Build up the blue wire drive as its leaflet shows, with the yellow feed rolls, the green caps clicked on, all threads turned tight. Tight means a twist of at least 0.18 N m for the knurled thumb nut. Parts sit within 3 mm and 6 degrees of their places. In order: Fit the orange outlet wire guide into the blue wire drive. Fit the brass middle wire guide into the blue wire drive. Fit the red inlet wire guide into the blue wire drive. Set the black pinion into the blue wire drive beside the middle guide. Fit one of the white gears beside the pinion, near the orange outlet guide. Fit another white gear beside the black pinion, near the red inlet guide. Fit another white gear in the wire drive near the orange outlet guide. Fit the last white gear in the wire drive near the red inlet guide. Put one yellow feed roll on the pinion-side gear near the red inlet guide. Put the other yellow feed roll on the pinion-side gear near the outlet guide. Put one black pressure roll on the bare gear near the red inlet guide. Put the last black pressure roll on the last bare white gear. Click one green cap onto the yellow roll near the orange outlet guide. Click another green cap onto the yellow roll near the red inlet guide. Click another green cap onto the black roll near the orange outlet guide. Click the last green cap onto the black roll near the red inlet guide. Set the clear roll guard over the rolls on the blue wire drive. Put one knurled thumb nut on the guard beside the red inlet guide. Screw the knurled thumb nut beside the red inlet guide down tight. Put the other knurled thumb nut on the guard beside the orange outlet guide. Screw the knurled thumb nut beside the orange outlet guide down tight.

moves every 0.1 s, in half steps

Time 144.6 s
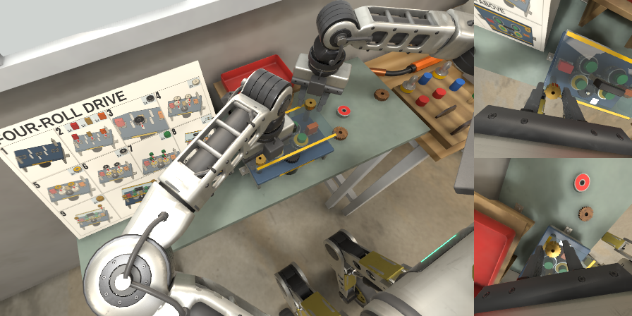C562 R541628352500600500596500473037e613584349 L508628314500600500578500562037e468578254

R500500500500394500500 L500500500500392500500e504482496
R500500500500394500500 L500500500502392500500
R500500500500394500500 L500500500502392500500
R500500500500394498500 L500500500502392498500e507482495
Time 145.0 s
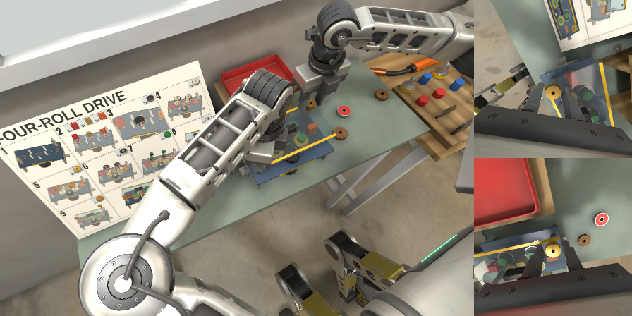C562 R541628352500600500586500550037e612586349 L508628313499600500508500600037e469575253

R500500500500392498500 L500500500500392498500
R498500500500400500500 L500498500500398500500
R500500500500438500500 L500500500500436500500
hold
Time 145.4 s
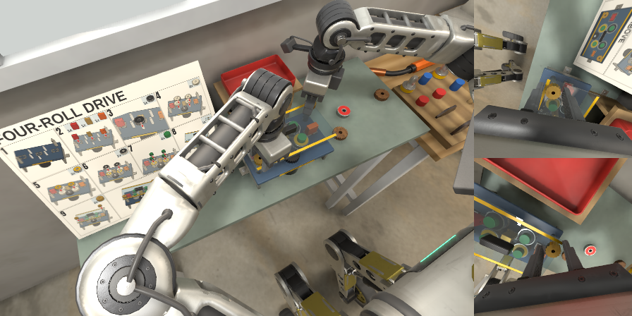C562 R541628352500600500536500593037e612587349 L509628313500600500444500583037e470572252

hold
R500500500500500500463 L500500500500500500463
hold
hold
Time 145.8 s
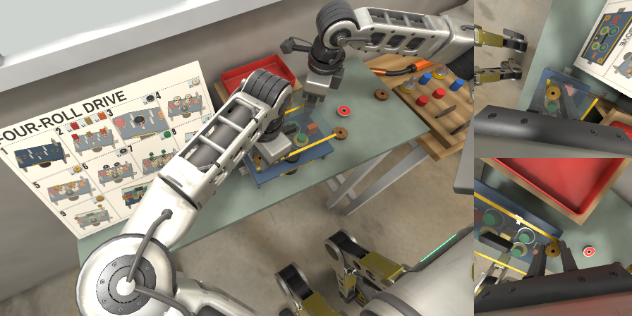C562 R541628352500600500535500594026e612587349 L508628314500600500442500582026e470572252

hold
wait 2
R500500500500546500500e504488498 L500500500500546500500
R500500500500590500500 L500500500500592500500
R500500500500604500500 L500500500500608500500e496514504
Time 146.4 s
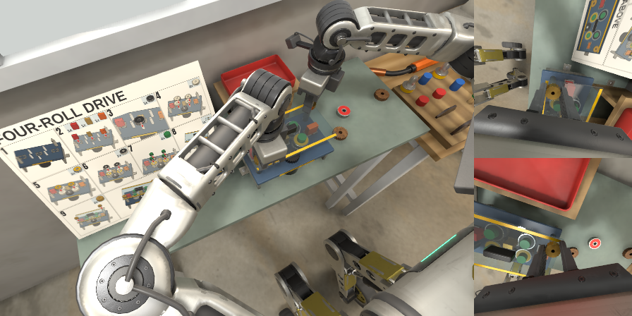C562 R541628352500600500556500583026e612586349 L508628314500600500463500593026e469573253

R500500500500606500500 L500500500500608500500
R500500500500608500500 L500500500500608500500
R500500500500606500500 L500500500500608502500
R500500500500606500500 L500500500500608502500e498510504
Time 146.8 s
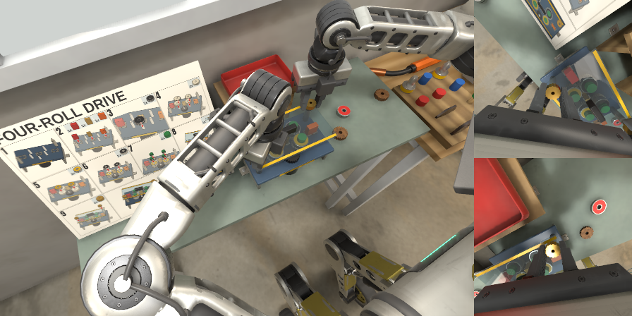C562 R541628352500600500600500508026e612584349 L508628314500600501552500586026e468577253

R500500500500606500500 L500500500498608500500
R500500500500606500500 L500500500498608502500
R500500500500606500500 L500500498498608502500
R500500500500608500500 L500500500498608502500e500508504
